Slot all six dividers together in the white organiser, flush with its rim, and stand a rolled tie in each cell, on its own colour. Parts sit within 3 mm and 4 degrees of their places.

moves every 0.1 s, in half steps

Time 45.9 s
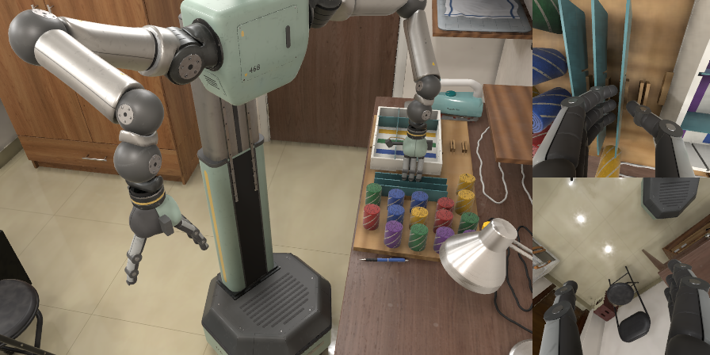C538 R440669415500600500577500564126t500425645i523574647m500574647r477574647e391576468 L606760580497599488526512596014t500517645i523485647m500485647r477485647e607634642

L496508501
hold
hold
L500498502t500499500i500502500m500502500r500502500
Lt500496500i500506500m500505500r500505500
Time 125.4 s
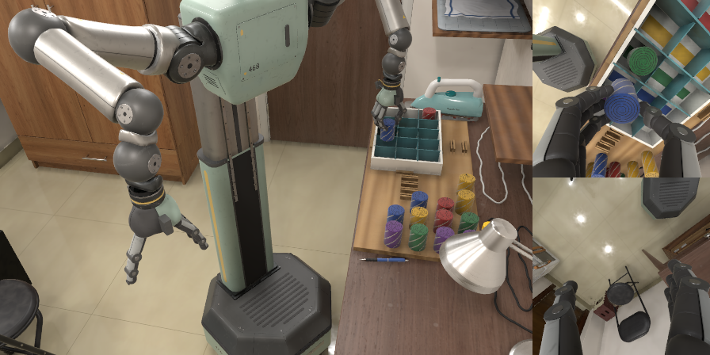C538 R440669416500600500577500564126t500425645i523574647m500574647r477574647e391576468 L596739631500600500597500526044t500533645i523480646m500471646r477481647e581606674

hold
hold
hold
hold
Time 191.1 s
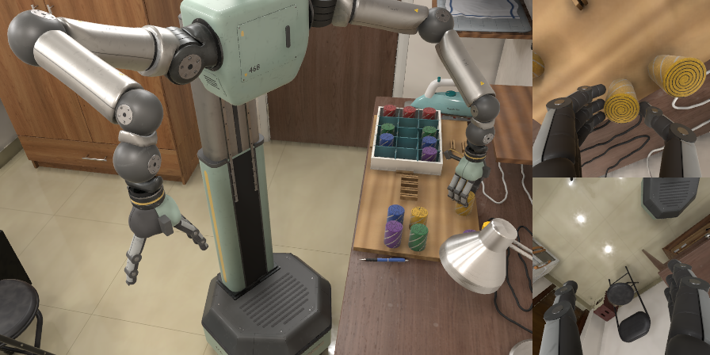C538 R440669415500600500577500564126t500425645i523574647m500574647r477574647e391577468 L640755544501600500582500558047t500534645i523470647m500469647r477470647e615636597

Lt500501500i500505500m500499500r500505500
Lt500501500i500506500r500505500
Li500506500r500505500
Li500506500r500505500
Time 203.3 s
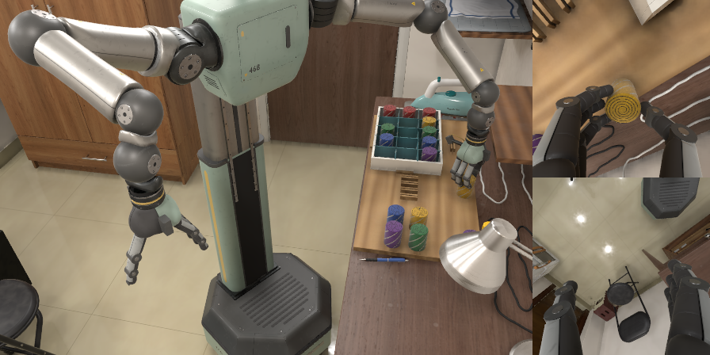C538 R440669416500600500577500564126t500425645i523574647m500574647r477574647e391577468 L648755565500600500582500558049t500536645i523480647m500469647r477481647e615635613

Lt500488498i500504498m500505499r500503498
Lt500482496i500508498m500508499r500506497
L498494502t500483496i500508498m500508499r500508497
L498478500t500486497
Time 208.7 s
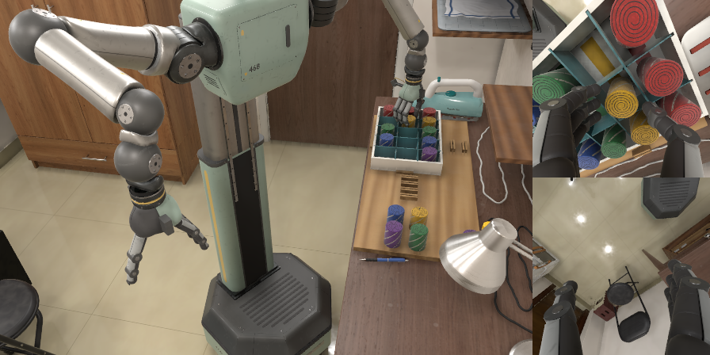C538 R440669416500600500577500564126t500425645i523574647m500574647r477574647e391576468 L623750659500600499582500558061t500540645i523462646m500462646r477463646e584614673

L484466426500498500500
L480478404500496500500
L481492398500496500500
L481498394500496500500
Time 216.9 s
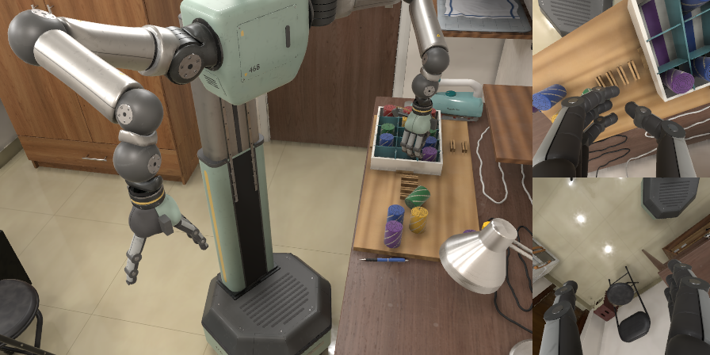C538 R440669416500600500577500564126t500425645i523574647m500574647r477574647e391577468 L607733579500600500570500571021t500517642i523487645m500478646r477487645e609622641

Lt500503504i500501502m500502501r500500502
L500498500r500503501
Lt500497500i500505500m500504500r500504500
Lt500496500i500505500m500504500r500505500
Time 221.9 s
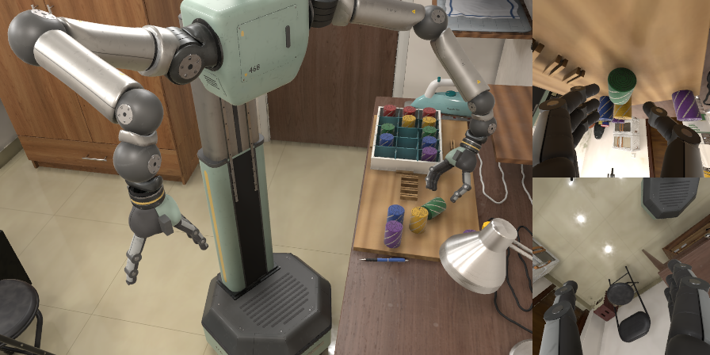C538 R440669416500600500577500564126t500425645i523574647m500574647r477574647e391577468 L623753548448576462559500419063t500541645i523461647m500461646r477460647e614639609

L489512496500502500500
L480526491500504500500
L473534486
L473534486
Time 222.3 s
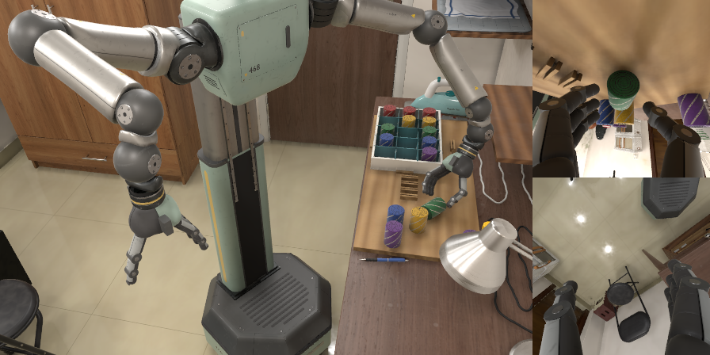C538 R440669415500600500577500564126t500425645i523574647m500574647r477574647e391577468 L620758546447576463558500418063t500541645i523461647m500461646r477460647e613642606

L477532485
L482524489
L487514494
L496504499
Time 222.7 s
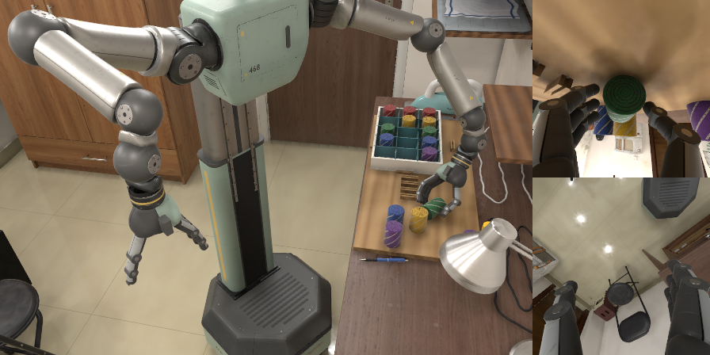C538 R440669415500600500577500564126t500425645i523574647m500574647r477574647e391577468 L616763543447576463558500418063t500541645i523461647m500461646r477460647e612646604

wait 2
Lt500498500i500502500m500502500r500502500
Lt500495500i500505500m500505500r500505500
hold
Lt500495500i500505500m500505500r500505500
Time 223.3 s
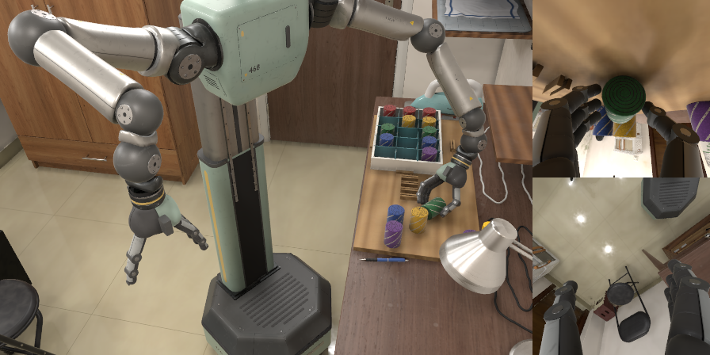C538 R440669415500600500577500564126t500425645i523574647m500574647r477574647e391577468 L616763543447576463558500418057t500538645i523464647m500464646r477464647e612646603

Lt500495500i500505500m500505500r500505500
Lt500495500i500505500m500505500r500505500
Lt500495500i500505500m500505500r500505500
Lt500495500i500505500m500505500r500505500
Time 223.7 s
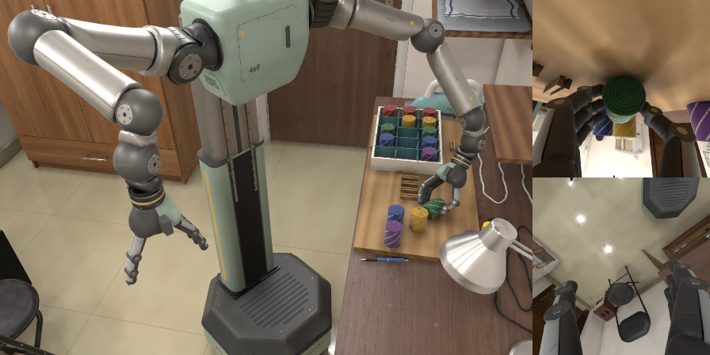C538 R440669415500600500577500564126t500425645i523574647m500574647r477574647e391577468 L616763543447576463558500418047t500534645i523470647m500469646r477470647e612646603

Lt500499500i500505500m500499500r500505500
Li500506500m500499500r500505500
Li500501500r500505500
Lr500505500
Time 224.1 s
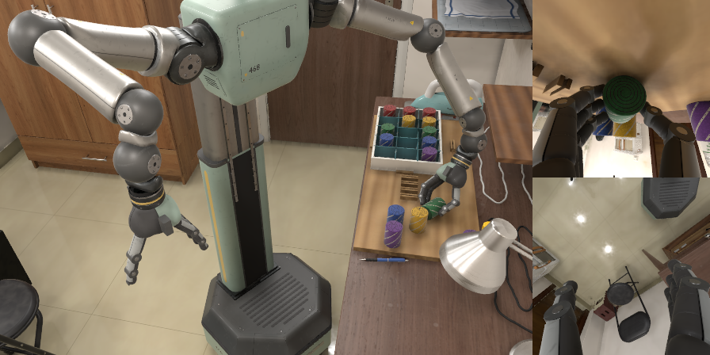C538 R440669416500600500577500564126t500425645i523574647m500574647r477574647e391577468 L616763543447576463558500418048t500534645i523472647m500468647r477475647e612646604

Li500502499r500501500
Lt500492498i500506498m500503499r500502499
Lt500486496i500508498m500506499r500505498
Lt500481495i500510498m500509499r500508498
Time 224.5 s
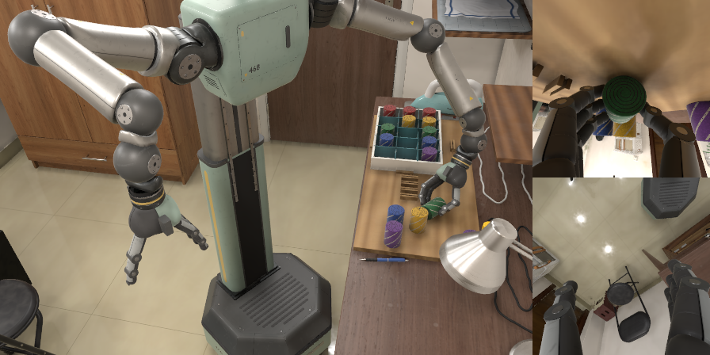C538 R440669415500600500577500564126t500425645i523574647m500574647r477574647e391577468 L616763543447576463558500418045t500532645i523473647m500470646r477475646e612646603

L498496502t500483496
L498480502i500511498r500509498
L498456500
L500424502500500498500m500508498
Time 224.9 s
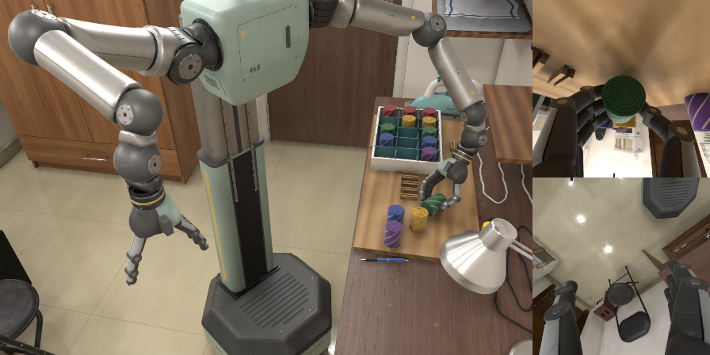C538 R440669415500600500577500564126t500425645i523574647m500574647r477574647e391577468 L616757543448577463558500418044t500532645i523473647m500470647r477475647e613643606

L498406502501500496500
L499418506510500488500
L500444510517500479500
L502468510520500472500
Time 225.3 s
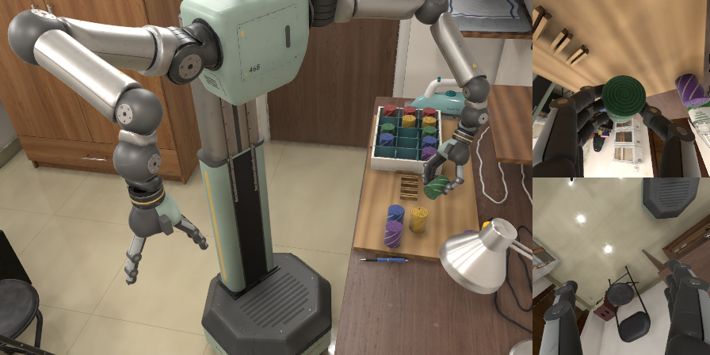C538 R440669416500600500577500564126t500425645i523574647m500574647r477574647e391577468 L616742545458585469558499419044t500532645i523473647m500470646r477476647e616629616

L502486512521500470500
L502494512523502470500e504476487
L502496512521500470500e507478479
L502496510521500470500e504486477
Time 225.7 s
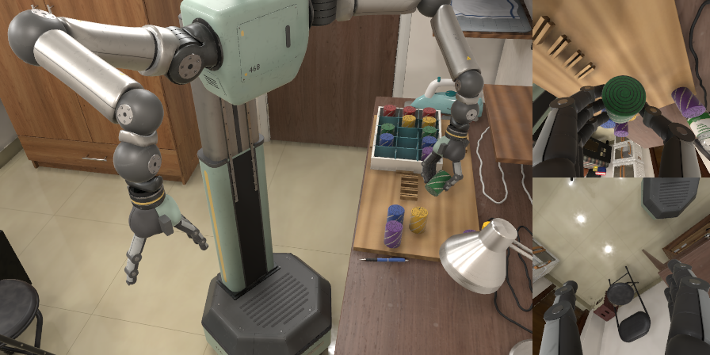C538 R440669415500600500577500564126t500425645i523574647m500574647r477574647e391576468 L618741547479596484558500418044t500532645i523473647m500470646r477476647e616624615

L502498512521500470500e504490473
L502498510521500470500
L500498512521500470500
L502498510521500470500
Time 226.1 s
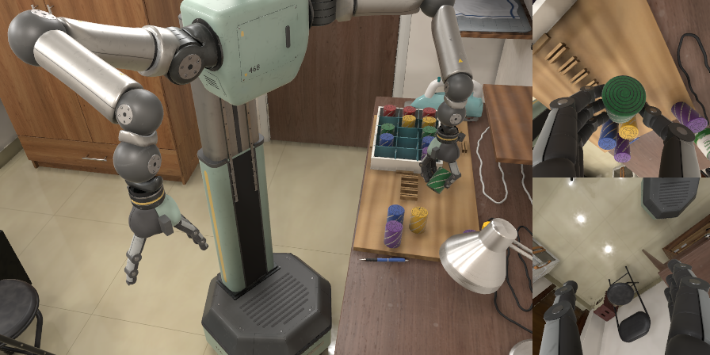C538 R440669415500600500577500564126t500425645i523574647m500574647r477574647e391577468 L619741550501600500558499418044t500532645i523473647m500470646r477476647e617622609

L502500512521500470500e500514451
L500500512521500470500e497520446
L500500512521498470500
L502500510521498470500
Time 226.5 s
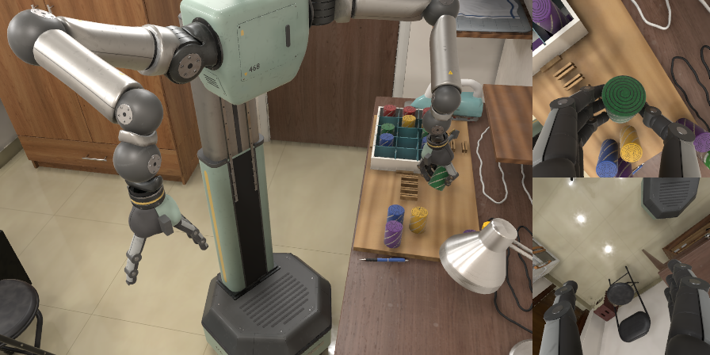C538 R440669415500600500577500564126t500425645i523574647m500574647r477574647e391576468 L620741552524596516558499418044t500532645i523473647m500470646r477476647e617624598

L502500512521500470500
L500500512523500470500e483510408
L500500512523500470500e476514403
L502502512521500470500e468516402
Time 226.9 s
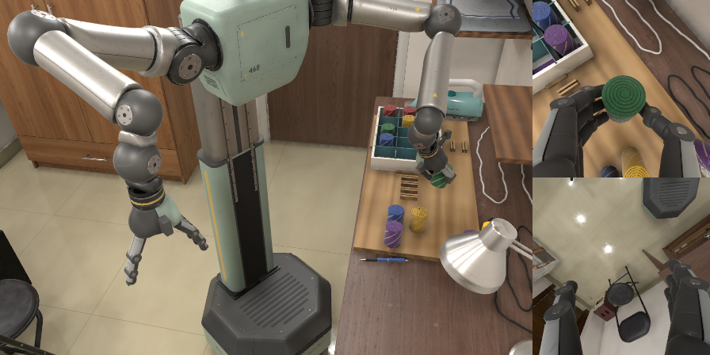C538 R440669415500600500577500564126t500425645i523574647m500574647r477574647e391577468 L621741555544584531558500418044t500532645i523473647m500470646r477476647e613627579

L502506514521500470500e460522403
L502512514521500470500e450532403
L502522512519500470500e437544403
L501544508513500480500e441552427
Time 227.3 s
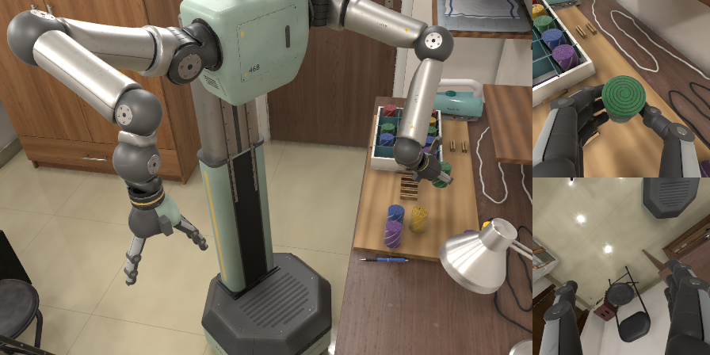C538 R440669415500600500577500564126t500425645i523574647m500574647r477574647e391576468 L622745557561567542557499418044t500532645i523473647m500470646r477476647e603634559

L501562506506500489500
L501562506503500495500
L501552504
L501542504
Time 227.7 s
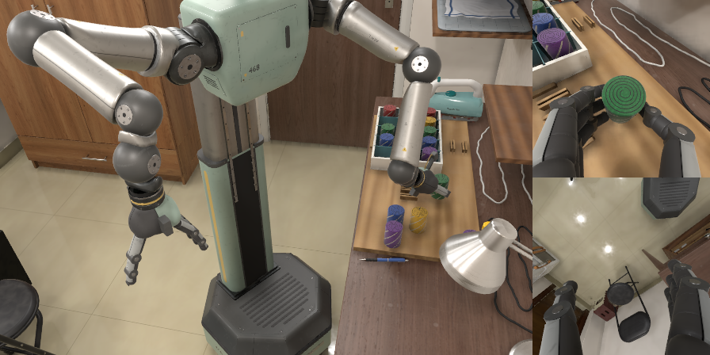C538 R440669415500600500577500564126t500425645i523574647m500574647r477574647e391576468 L622757558563564544558500418044t500532645i523473647m500470646r477476647e595646553

L499536504
L498522502
L500508502t500488497i500508498m500506498r500506498
L500500502t500496499i500503499m500502499r500502499
Lt500501500i500499500m500499500r500499500
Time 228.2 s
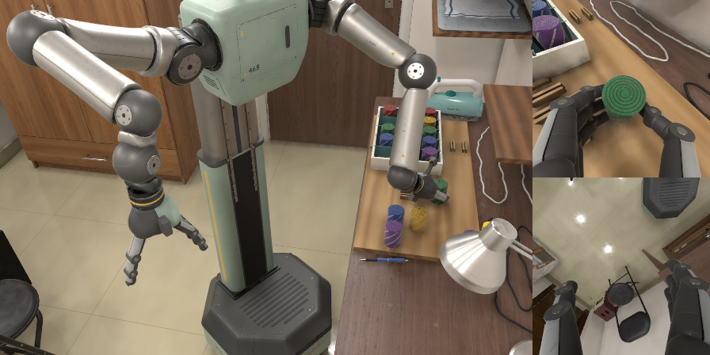C538 R440669415500600500577500564126t500425645i523574647m500574647r477574647e391577468 L622762558563564544557500418045t500533645i523473647m500470646r477475646e592650553

hold
Li500499500m500499500r500499500
Lt500501500i500499500m500499500r500499500
L500500502t500503500i500497500m500497500r500497500
Lt500507500i500491500m500494500r500492500
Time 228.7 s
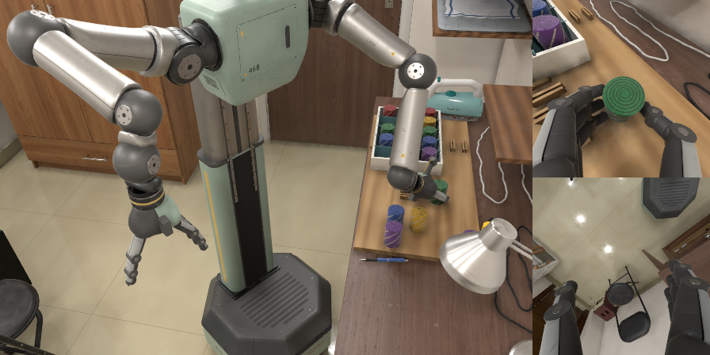C538 R440669415500600500577500564126t500425645i523574647m500574647r477574647e391577468 L622762558563564544557500418050t500535645i523470647m500467646r477472647e592650553

Lt500510500i500488500m500491500r500487500
Lt500508500r500488500
Lt500504500
hold
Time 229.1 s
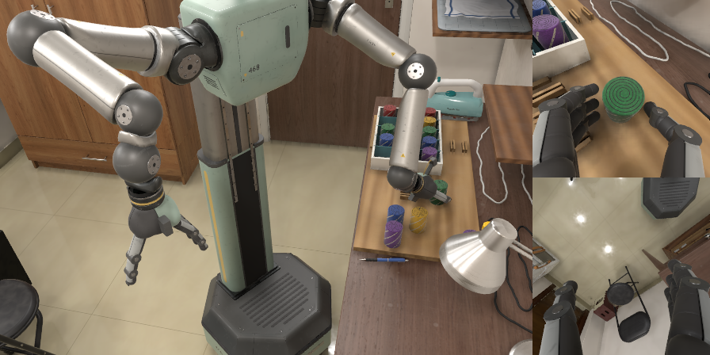C538 R440669415500600500577500564126t500425645i523574647m500574647r477574647e391576468 L622762558563564544557500418065t500543645i523459647m500459646r477460647e592650553

L498498502
L491490495
L482480489
L475470484
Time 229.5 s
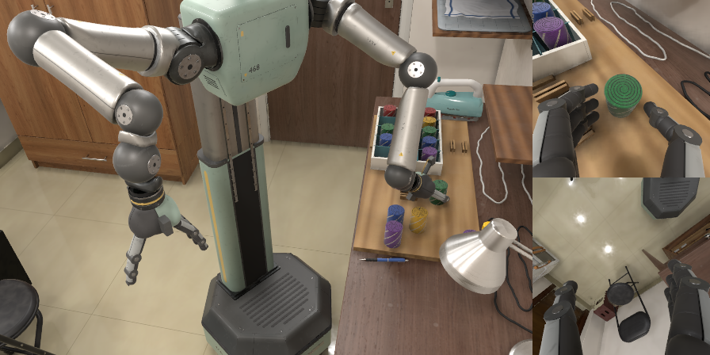C538 R440669415500600500577500564126t500425645i523574647m500574647r477574647e391576468 L620759556563564544557500418066t500543645i523459647m500459646r477460647e592649552

L470462481
L470452481e496464476
L477440485e494444466
L485426492e499428470
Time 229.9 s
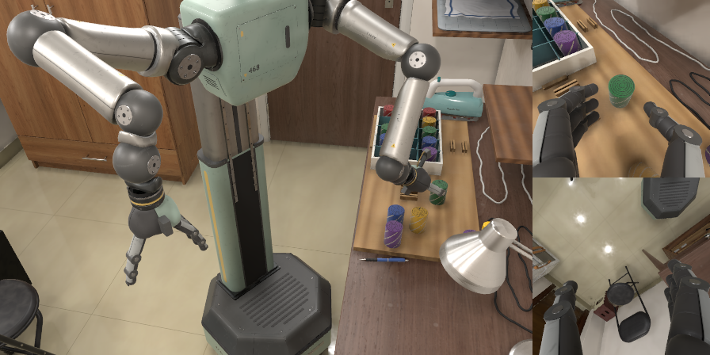C538 R440669415500600500577500564126t500425645i523574647m500574647r477574647e391577468 L614747552563564543557499418066t500543645i523459647m500459646r477460647e592640547

L491420497e502418475
L496434501e501434484
L496456501e498462490
L498478502e499482496
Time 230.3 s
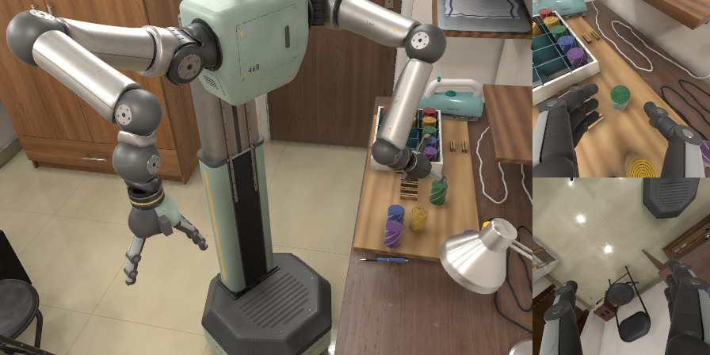C538 R440669415500600500577500564126t500425645i523574647m500574647r477574647e391576468 L613735551563564543557499418066t500543645i523459647m500459646r477460647e592626544

Le497496496
hold
hold
hold
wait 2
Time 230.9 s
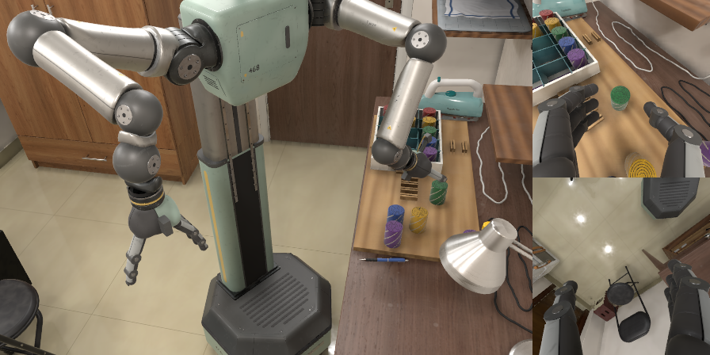C538 R440669415500600500577500564126t500425645i523574647m500574647r477574647e391577468 L613735551563564544557500418066t500543645i523459647m500459646r477460647e592626543

hold
hold
L501500504
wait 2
L500500502
L503498504498496502500t500497500i500503500m500503501r500502500
L505492505493490509500t500495500i500502500
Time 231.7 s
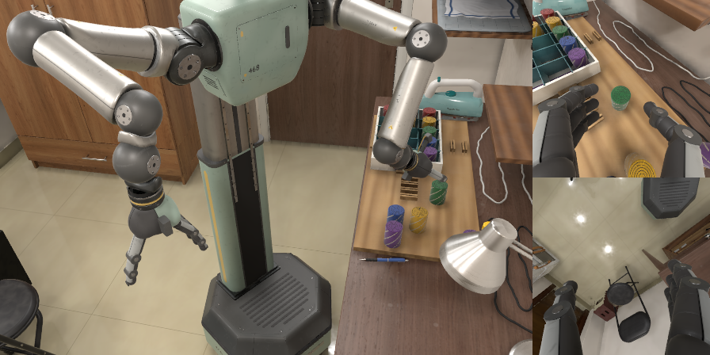C538 R440669415500600500577500564126t500425645i523574647m500574647r477574647e391577468 L613735551561565545559500419064t500542645i523460647m500460647r477460647e593625544

L509488507488484514500t500499500i500501500m500501500r500501500
L514490510485478517500t500498500i500501500m500501500r500502500
L514492512483474519500t500499500i500502500r500501500
L514494510481474519500t500499500
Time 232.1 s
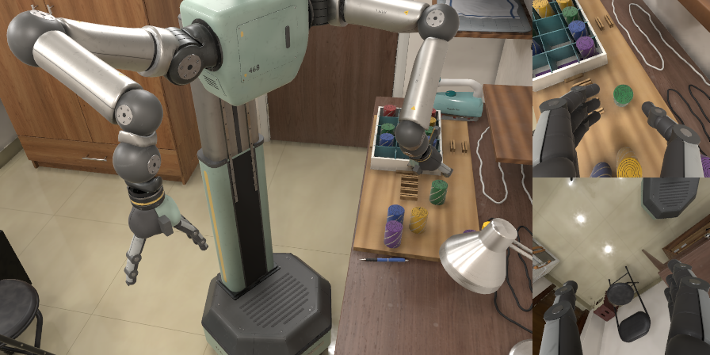C538 R440669415500600500577500564126t500425645i523574647m500574647r477574647e391577468 L615733553544578545572500431061t500540645i523461647m500461647r477462647e602618554

L514496510481474517500
L514496512479474518500
L514496512479474518500
L514498512478474516500e534500584
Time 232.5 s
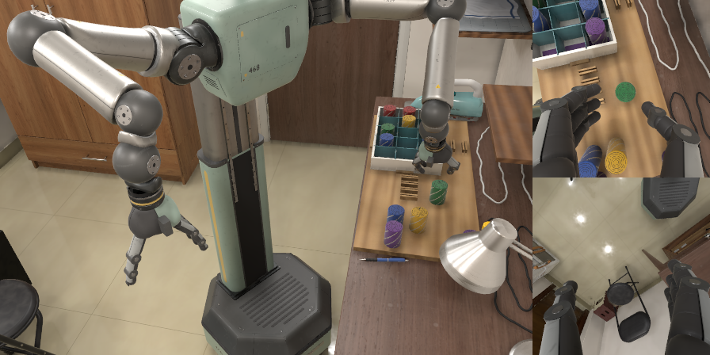C538 R440669415500600500577500564126t500425645i523574647m500574647r477574647e391577468 L618733554525589539584500446060t500539645i523462647m500462647r477462647e611613570

L514498512476474514500e532512594
L514500514476474512500e528516597
L514502514475474510500e521514590
L512506514475474510500e512520587
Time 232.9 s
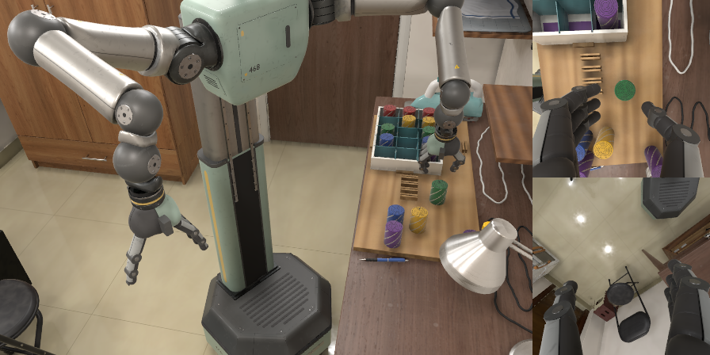C538 R440669416500600500577500564126t500425645i523574647m500574647r477574647e391577468 L621733556510596526593500464060t500539645i523462647m500462647r477462647e616616591

L512508512475474508500e507520582
L512514514475474506500e502516577
L510526513475474506500e498522573
L510540513475476506500e496526560
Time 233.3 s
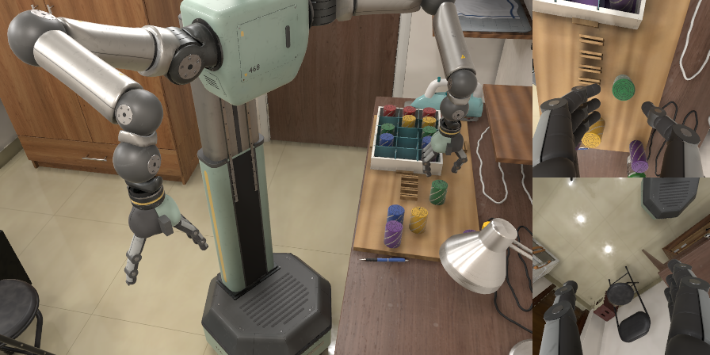C538 R440669416500600500577500564126t500425645i523574647m500574647r477574647e391577468 L623738558501600509599500483060t500539645i523462647m500462647r477462647e617620609

L510548513478480504500e495522543
L505548507486488500500
L503536504494494499500
L500516500
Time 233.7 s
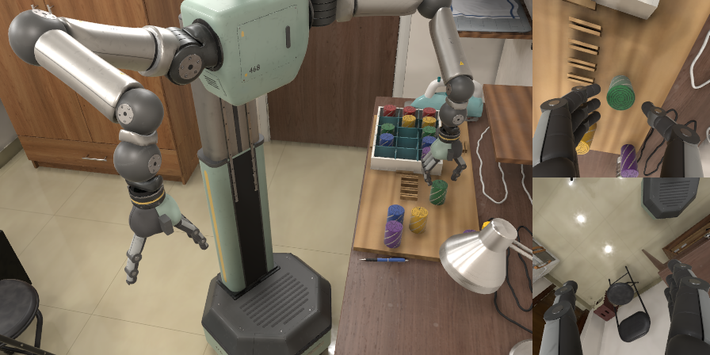C538 R440669416500600500577500564126t500425645i523574647m500574647r477574647e391577468 L624747559500600500600500492060t500539645i523462647m500462647r477462647e616625614

hold
hold
L499498504
hold
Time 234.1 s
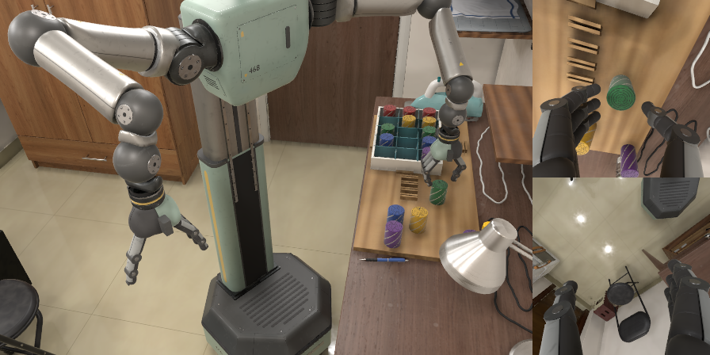C538 R440669415500600500577500564126t500425645i523574647m500574647r477574647e391577468 L624747559500600500600500492060t500539645i523462647m500462647r477462647e616625614

hold
L498514502
L498528502e497526494
L498534502
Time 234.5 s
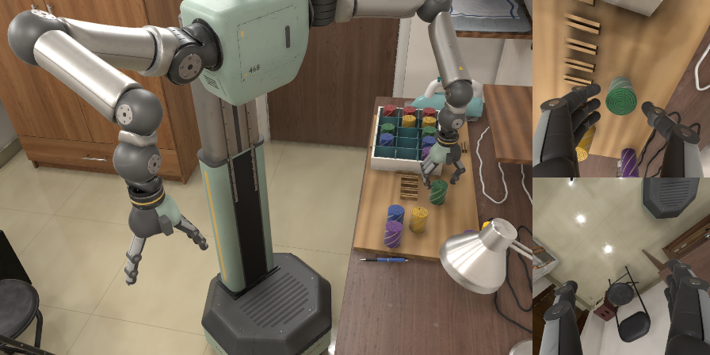C538 R440669415500600500577500564126t500425645i523574647m500574647r477574647e391577468 L624751559500600500600500492060t500539645i523462647m500462647r477462647e616627613

L498532502
L500518502498500500500
L498508502
R498498502
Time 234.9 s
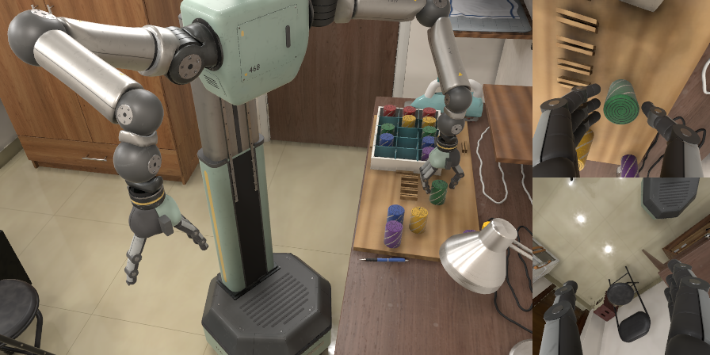C538 R440669415500600500577500564126t500425645i523574647m500574647r477574647e391576468 L624755559500600500600500492060t500539645i523462647m500462647r477462647e616630612

hold
Lt500498500i500502500m500502500r500502500
Lt500495500i500505500m500505500r500505500
L500498502
Lt500495500i500505500m500505500r500505500
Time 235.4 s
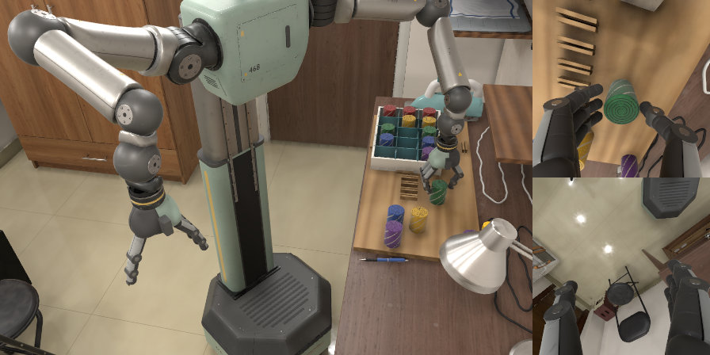C538 R440669415500600500577500564126t500425645i523574647m500574647r477574647e391576468 L624755559500600499600500492053t500536645i523466647m500465647r477465647e616630612

Lt500495500i500506500m500505500r500505500
Lt500495500i500506500m500505500r500505500
Lt500495500i500506500m500505500r500505500
Lt500500499i500506500m500501500r500505500
